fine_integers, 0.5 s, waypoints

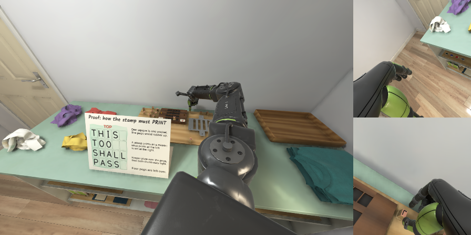R 347 -791 65, -1 0 -100, 33 -94 0, 11, tips 15 28 124, 15 65 125, 7 43 74, -10 40 66, -21 39 59. L 525 267 374, 0 0 -100, -100 0 0, 96, tips 15 12 123, 21 -106 124, 4 -106 125, -13 -107 122, -28 -104 102. Base. Head -60 40. Camera 64 -76 614, 38 -66 -65, -87 -50 0
34653,-79080,6515,-30952,-5266,113,1120,1515,2811,12436,1493,6522,12535,663,4340,7433,-994,4024,6605,-2115,3936,5911,52476,26747,37432,22197,-22210,-15,9600,1509,1201,12308,2108,-10566,12424,399,-10619,12530,-1252,-10691,12154,-2812,-10436,10222,0,0,0,-10521,7014

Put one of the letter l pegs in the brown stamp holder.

34905,-79124,4322,-30830,-5246,44,1364,1519,2648,12435,1495,6690,12535,653,4353,7413,-1000,4036,6603,-2128,3935,5892,52500,26733,37417,22193,-22210,-24,9600,1509,1201,12308,2108,-10566,12424,399,-10619,12530,-1252,-10691,12154,-2812,-10436,10222,14,8,3,-10497,7004
